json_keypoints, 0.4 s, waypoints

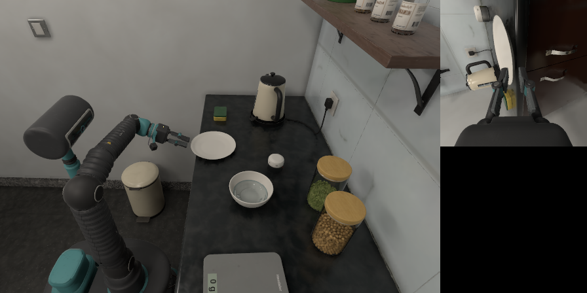R 301 393 909, 92 0 -39, -39 0 -92, 20. Camera 479 -471 1593, -2 77 -63, 100 3 1
{"arm": {"points": [190.8, 393.1, 956.1, 309.2, 393.0, 927.9, 293.5, 392.9, 890.7]}}

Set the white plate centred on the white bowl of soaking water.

{"arm": {"points": [225.9, 393.8, 943.2, 344.2, 393.7, 914.7, 328.4, 393.6, 877.6]}}
